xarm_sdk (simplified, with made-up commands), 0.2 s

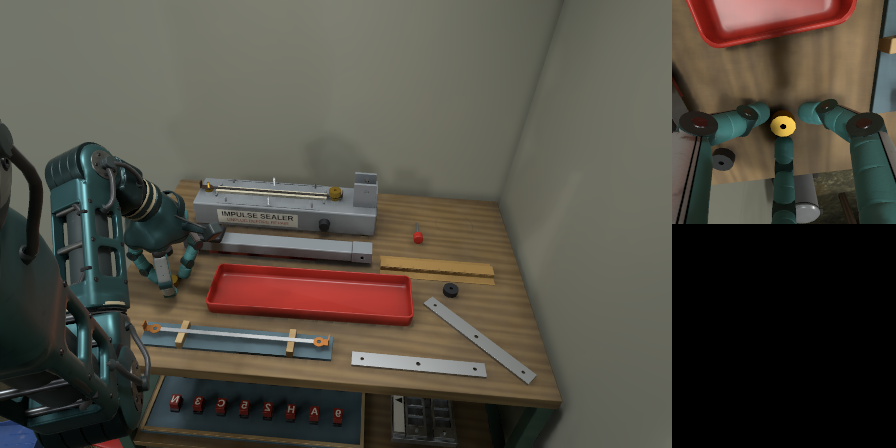R 447 44 17, -1 0 -100, -72 69 1, 31, tips 0 -24 153, 20 12 153, -21 12 153. Base. Camera -88 -205 574, 78 -3 -63, 0 -100 4
arm.set_servo_cartesian([447.3, 43.7, 16.7, 179.6, -0.2, -133.9])
arm.set_gripper_position(176)
arm.move_thumb(0.0, -23.6, 152.6)
arm.move_index(20.3, 11.7, 152.9)
arm.move_middle(-20.6, 11.9, 152.8)
base.move(0.0, 0.0, 0.0)

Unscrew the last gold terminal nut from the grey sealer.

arm.set_servo_cartesian([447.3, 43.7, 28.6, 179.6, -0.3, -133.8])
arm.set_gripper_position(179)
arm.move_thumb(0.0, -23.8, 152.6)
arm.move_index(20.8, 11.9, 152.8)
arm.move_middle(-21.1, 12.1, 152.8)
base.move(-0.1, 0.0, 0.0)
